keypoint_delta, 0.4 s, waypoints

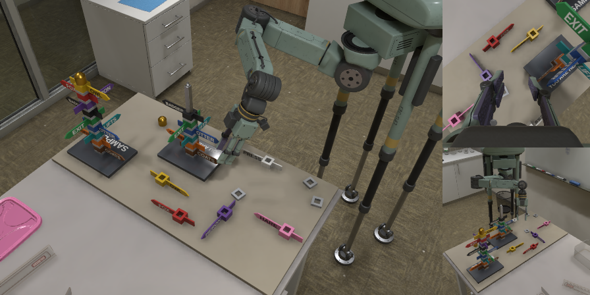R 8 877 834, -43 90 -10, -24 0 97, 48. Base. Camera 1802, 0 72 70, 100 0 0

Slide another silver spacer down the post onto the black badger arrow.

R544599491551500469494500440 B500500500
